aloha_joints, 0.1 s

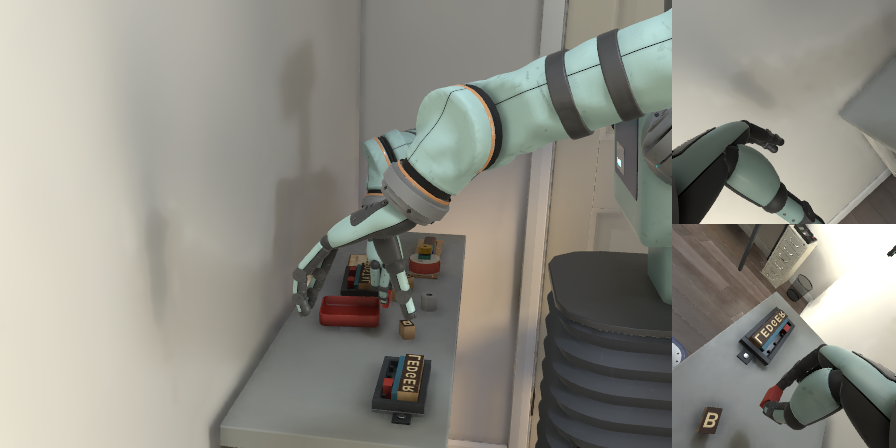R joints 72 25 -66 93 97 -82 15, 425 56 91, 0 -22 -98, 7 97 -22, 7, tips 13 26 104, 14 53 105, 6 38 53. L joints 44 123 -53 122 104 -37 36, 401 450 233, 0 0 -100, -100 0 0, 81, tips 13 10 103, 18 -89 104, 3 -90 105. Torso joints 269. Base. Camera 290 1110 513, 19 -94 -28, -98 -20 0
[0.776, 2.155, -0.930, 2.129, 1.812, -0.652, 0.636, 1.00, 0.013, 0.010, 0.103, 0.018, -0.089, 0.104, 0.003, -0.090, 0.105, 1.264, 0.442, -1.145, 1.620, 1.693, -1.435, 0.260, 0.09, 0.013, 0.026, 0.104, 0.014, 0.053, 0.105, 0.006, 0.038, 0.053, 0.269, 0.000, 0.000, 0.000]

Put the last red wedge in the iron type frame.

[0.776, 2.156, -0.931, 2.130, 1.813, -0.651, 0.636, 1.00, 0.013, 0.010, 0.103, 0.018, -0.089, 0.104, 0.003, -0.090, 0.105, 1.314, 0.261, -1.185, 1.462, 1.666, -1.427, 0.251, 0.00, 0.015, 0.039, 0.100, 0.015, 0.040, 0.101, 0.006, 0.038, 0.053, 0.269, 0.000, 0.000, 0.000]
